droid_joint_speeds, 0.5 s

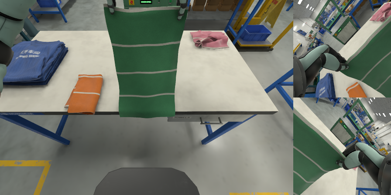R joints 128 57 -92 92 110 -84 89, 593 -105 1133, 4 0 -100, 100 0 4, 1, tips 15 34 103, 17 48 105, 3 47 105. L joints 98 43 -40 89 104 -130 101, 593 102 1155, 5 0 -100, -100 0 -5, 0, tips 13 -29 106, 17 -41 105, 5 -39 106. Torso joints 200. Base. Head 0 46. Camera 167 0 1307, 56 0 -83, 0 -100 0

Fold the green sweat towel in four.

[-0.21, -0.20, 0.03, -0.41, -0.14, 0.16, -0.26, 1.00, 0.000, 0.000, 0.000, 0.000, 0.000, 0.000, 0.000, 0.000, 0.000, -0.09, -0.20, 0.07, -0.40, -0.47, 0.33, -0.48, 1.00, 0.000, 0.000, 0.000, 0.000, 0.000, 0.000, 0.000, 0.000, 0.000, -0.001, 0.000, 0.000, 0.000, 0.00, 0.00]
